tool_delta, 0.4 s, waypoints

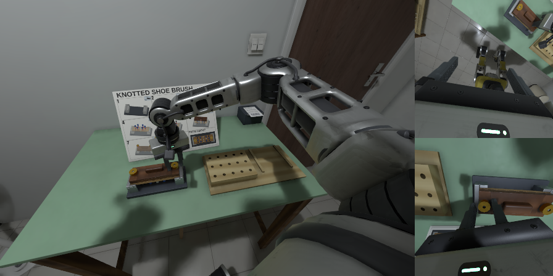R -117 384 323, 0 100 0, -88 0 -47, 34. L -270 64 60, 0 100 0, 86 0 52, 110. Base. Head -31 39. Camera 472, 0 63 78, 100 0 0

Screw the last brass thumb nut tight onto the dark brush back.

R500500500500500428466 L500500500 B500500500
